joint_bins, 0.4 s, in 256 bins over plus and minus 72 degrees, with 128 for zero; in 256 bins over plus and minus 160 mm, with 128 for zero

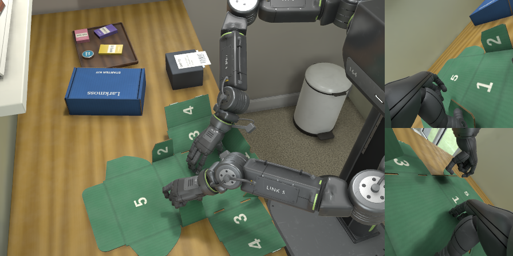R joints 90 29 -118 98 44 -41 72, 555 -53 13, 3 1 -100, 91 42 3, 81, tips 14 -10 102, 17 88 105, 4 90 105, -11 90 102, -24 88 86. L joints 73 24 -84 69 53 -43 32, 679 69 50, 12 -5 -99, -91 39 -13, 28, tips 21 -12 90, 13 -67 91, 5 -37 63, -8 -34 55, -18 -33 50. Torso joints 706. Base. Camera 857 610 958, -24 -63 -74, -94 34 1

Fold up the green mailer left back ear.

128 128 128 128 128 128 128 255 128 128 128 128 128 128 128 128 128 128 128 128 128 128 128 123 121 128 118 123 133 129 94 124 129 128 128 128 128 128 128 128 128 128 128 128 128 128 128 128 128 128
